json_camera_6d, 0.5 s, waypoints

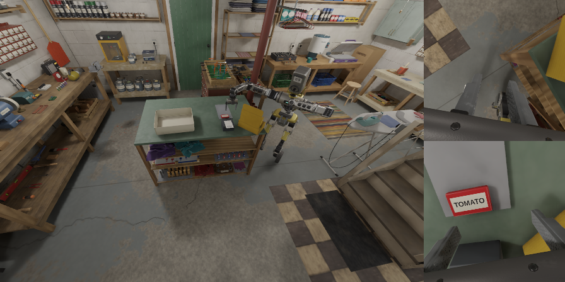R 210 -357 1671, -5 74 67, 97 -12 20, 102. L 704 -193 1502, -18 82 54, -80 -45 40, 36. Base. Camera 1925, 3 -70 -72
{"right": {"position": [0.210, -0.357, 1.671], "rotation": [-0.224, -0.667, 0.711, 0.973, -0.115, 0.199], "gripper": 0.102}, "left": {"position": [0.704, -0.193, 1.502], "rotation": [-0.572, 0.361, -0.737, -0.799, -0.447, 0.402], "gripper": 0.036}, "base": [0.000, 0.000, 0.000]}

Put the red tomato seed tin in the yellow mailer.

{"right": {"position": [0.155, -0.331, 1.704], "rotation": [-0.171, -0.711, 0.682, 0.985, -0.097, 0.146], "gripper": 0.102}, "left": {"position": [0.704, -0.192, 1.502], "rotation": [-0.572, 0.361, -0.736, -0.799, -0.447, 0.402], "gripper": 0.036}, "base": [0.000, 0.000, 0.000]}
